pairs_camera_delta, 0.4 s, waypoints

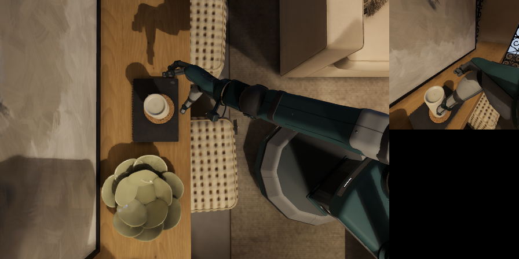R -51 -104 835, -66 29 70, -39 -92 1, 96, tips 15 -9 124, 21 100 126, 4 103 126. Camera 1762, 2 -2 -100

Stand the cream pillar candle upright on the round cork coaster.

position x=+11 y=-6 z=-14 rotation rx=-0.1 ry=+0.4 rz=+0.6 grip=+1 thumb thumb_x=+0 thumb_y=+0 thumb_z=+0 index index_x=+0 index_y=+2 index_z=+0 middle middle_x=+0 middle_y=+0 middle_z=+0
